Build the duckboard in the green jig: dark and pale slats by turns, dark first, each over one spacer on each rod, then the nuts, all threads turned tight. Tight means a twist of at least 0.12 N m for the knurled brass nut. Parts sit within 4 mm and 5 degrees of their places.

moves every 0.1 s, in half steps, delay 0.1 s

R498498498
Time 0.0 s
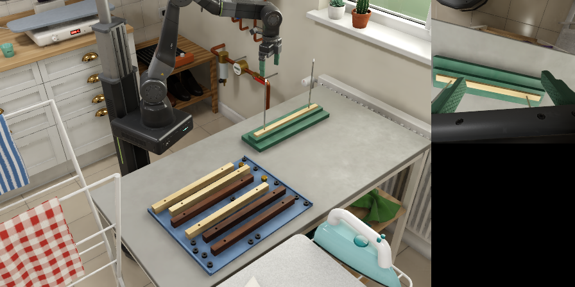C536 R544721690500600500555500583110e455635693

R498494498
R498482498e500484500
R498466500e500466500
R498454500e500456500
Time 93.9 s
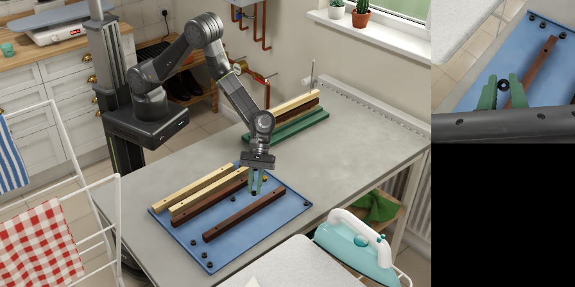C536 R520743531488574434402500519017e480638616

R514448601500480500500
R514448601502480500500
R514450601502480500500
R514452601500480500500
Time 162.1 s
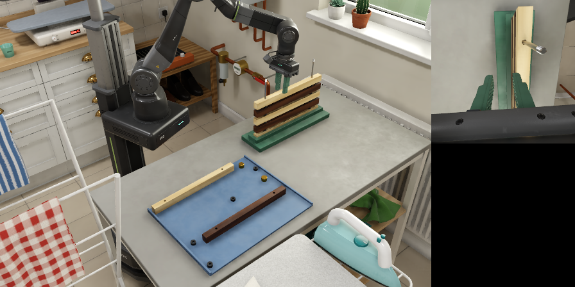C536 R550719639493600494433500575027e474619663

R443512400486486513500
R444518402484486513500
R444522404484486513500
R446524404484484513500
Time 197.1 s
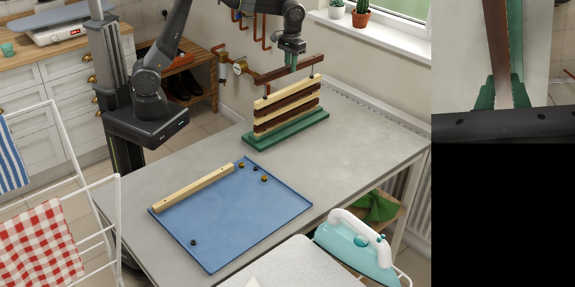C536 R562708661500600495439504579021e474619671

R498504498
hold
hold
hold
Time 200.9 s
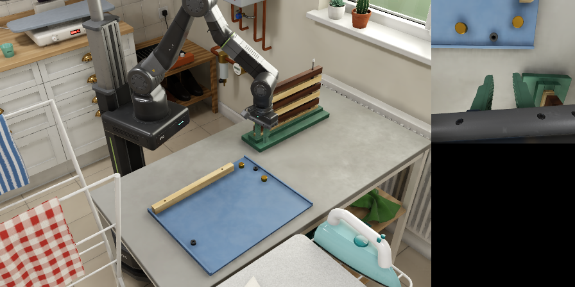C536 R530751601500600500428499569027e478625640

R473570450498498500500
R479560463498498500500
R486542480
R493526493
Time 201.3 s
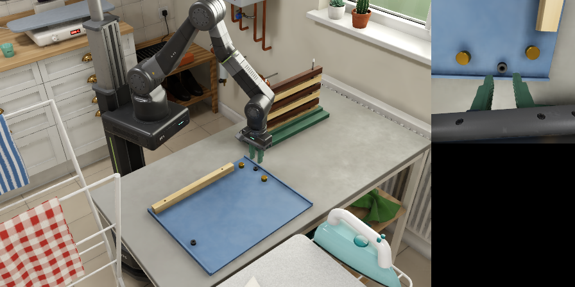C536 R525766591500600500427499568027e484633630

R498512500
hold
R498498500
hold
R498500500
R498510502
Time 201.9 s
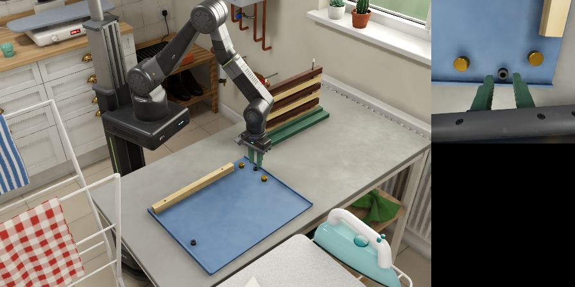C536 R524768590500600500427500568027e485635629

R498522502
R498528500
R500528500500500500473
R500518500
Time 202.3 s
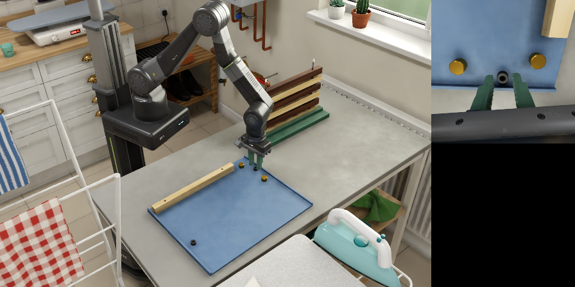C536 R524773590500600500427500568027e488639627

R498508500
R498502500
hold
hold
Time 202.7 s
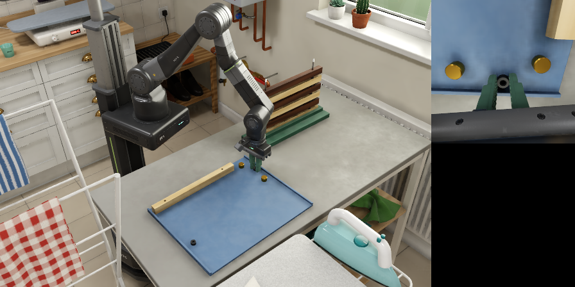C536 R524775590500600500427500568017e489639627

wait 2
R498486502
R498468502500498498500
R499438506500496498500
R501414514500492500500
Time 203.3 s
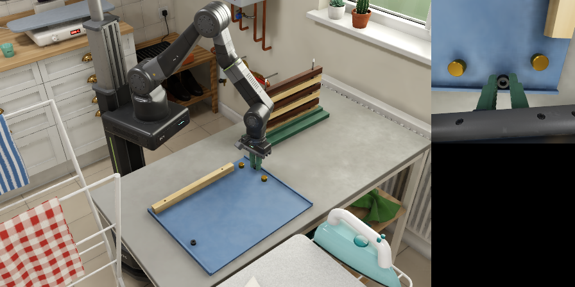C536 R525771591500600500426500567017e485635629

R505404530500480500500
R508406543500468500500
R509412547500464502500
R508420545500462502500
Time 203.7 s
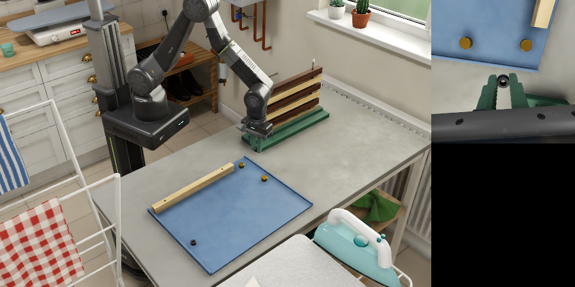C536 R526753596501600500417501556017e477626636

R507428541500462500500
R507434541500462500500
R507436541502462500500
R507438539502462500500
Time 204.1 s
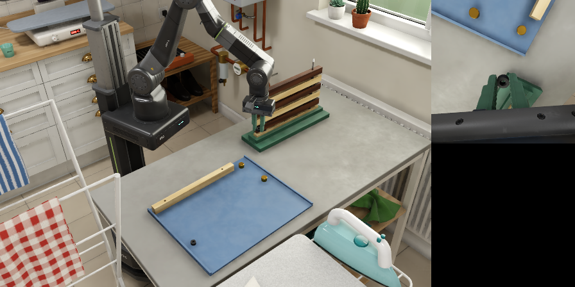C536 R528737606500600499405500531017e469618645

R507438541500462500500
R508438543500462500500
R508438545500462500500
R506440546500462500500
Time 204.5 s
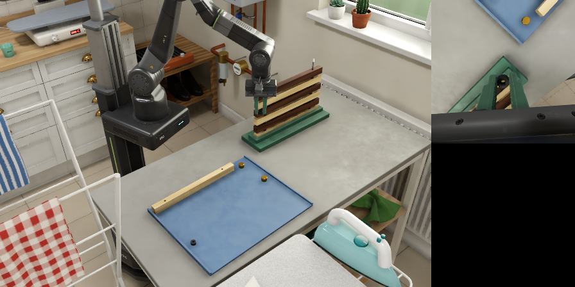C536 R530722616500600500400500499017e460612652

R507438550500462500500
R510436555502462500500
R511436563502464500500
R512442569500466500500
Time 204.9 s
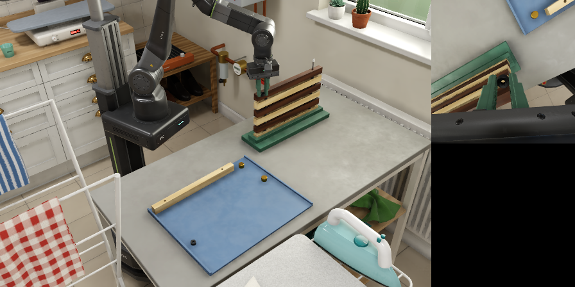C536 R532710625500600500403500474017e455610657

R512456567500474500500
R510474557500482502500
R506496535
R503512516502496500500
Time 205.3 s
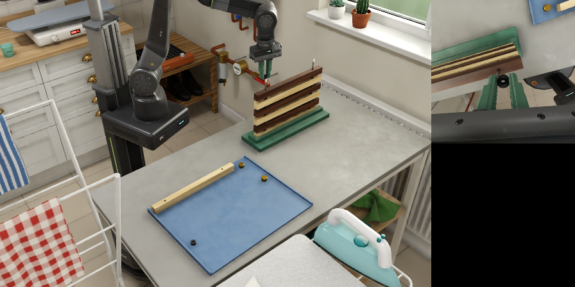C536 R535701639500600500411500455017e452608661

R499512504
hold
R498498500
hold
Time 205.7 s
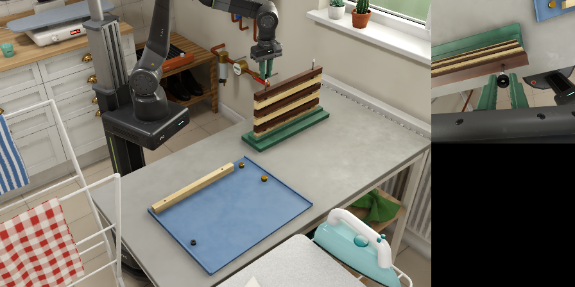C536 R536703641500600500412500453017e453609662

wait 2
R498504498
R498510498
R500518498
R500526498
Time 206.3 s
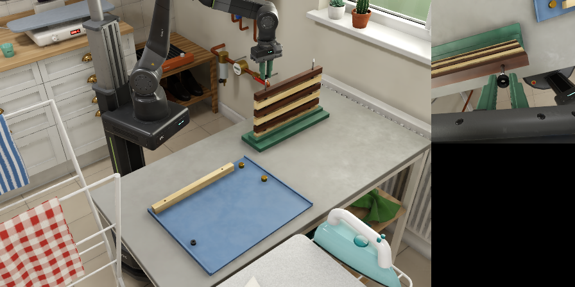C536 R536704641500600500412500453017e453609662

R498540498
R496552501
R498544500
R498526500500500500510
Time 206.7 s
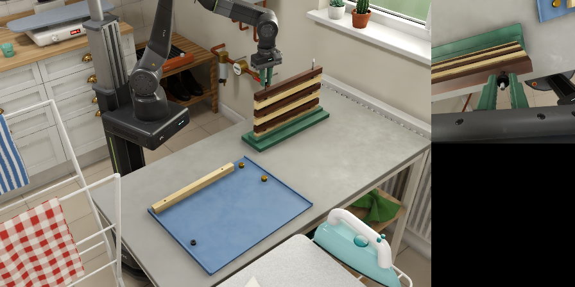C536 R536712641500600500412500453017e457610662

R496512499
R496506501
R498502500
hold
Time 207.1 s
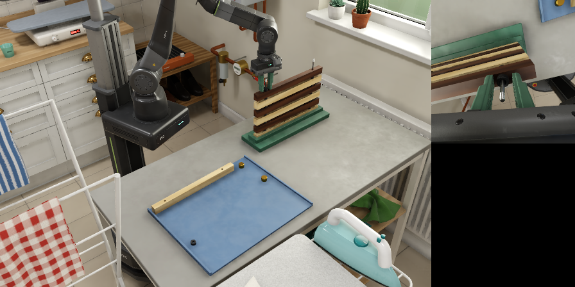C536 R536717641500600500412500453027e459611662

hold
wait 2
R492494512
R484488523
R474482535
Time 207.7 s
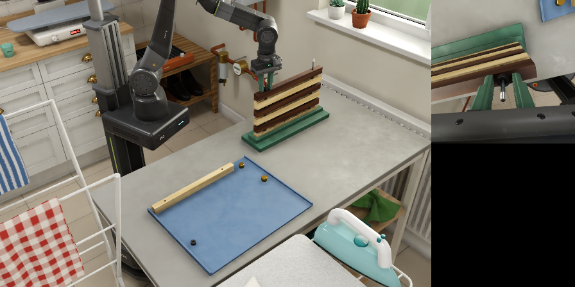C536 R536717642500600501412500453027e458611662

R468480534498502498500
R461484507498504498500
R453492474498506498500
R442502439495510497500
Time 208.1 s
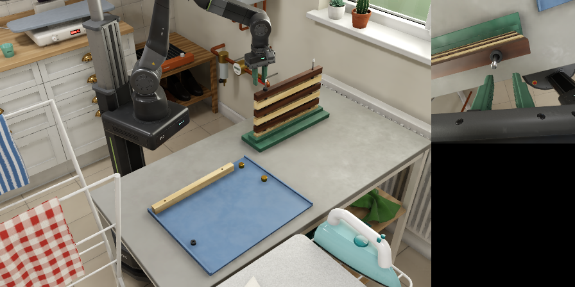C536 R529713647501600499411500455027e451608664

R434506418491514497500
R435510410489516496500
R437514408489518496500
R440518405487518496500
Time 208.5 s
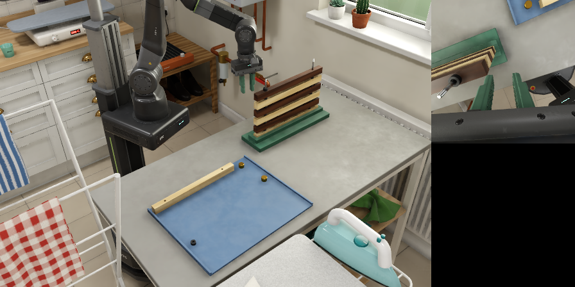C536 R517714632503600494407500463027e442605661

R443520400485520497500
R447522400485522497500
R449526399483522497500
R453530399484524499500
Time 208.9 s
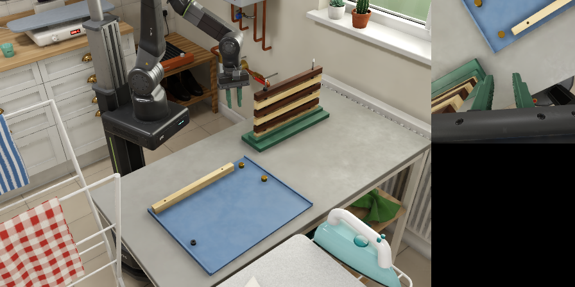C536 R504719611504599484403501478027e439605657

R457530398482524499500
R459532398482524499500
R461534397482526499500
R463536395482526499500
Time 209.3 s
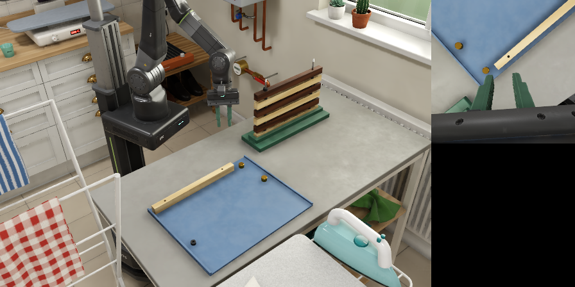C536 R494726586501596471400500497027e445608647

R465538397480526502500
R467540396480526502500
R469540398482526501500
R471542397482524503500
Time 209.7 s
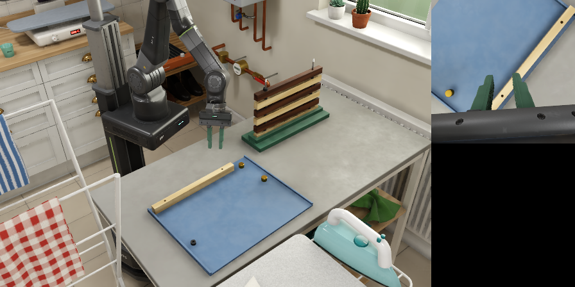C536 R487734567494592461401500514027e451612637

R473542397483524505500
R473542397483524505500
R472542399483522505500
R472542399485522505500
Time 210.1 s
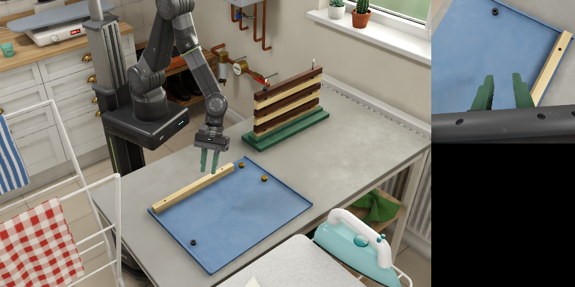C536 R481743545483586452405499532027e459621620

R474542399485522505500
R474542399485520507500
R474542401487518506500
R474542401489516504500
